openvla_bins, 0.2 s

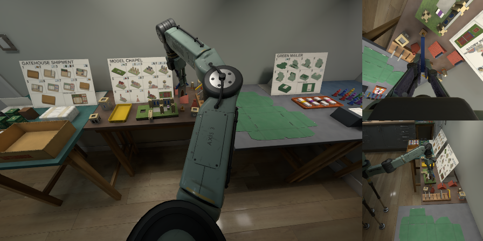R 5 -220 679, 25 57 78, -68 -47 56, 6. Base. Head -5 43. Camera 1346, 0 -73 -68

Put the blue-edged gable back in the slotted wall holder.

156 128 132 131 151 147 1 128 128 128 128 128
